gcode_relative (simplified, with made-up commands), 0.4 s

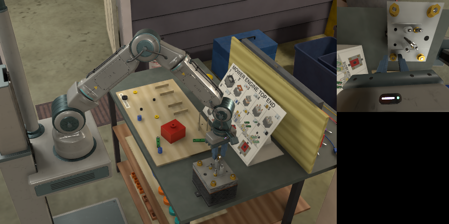R 571 -220 835, 0 -1 -100, -99 -13 0, 28. Base. Camera -26 -1170 1926, 29 73 -62, 93 -38 0

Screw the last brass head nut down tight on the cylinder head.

G91 G1 X0.3 Y-0.5 Z0.3 A0.1 B0.1 C51.4 S28.1
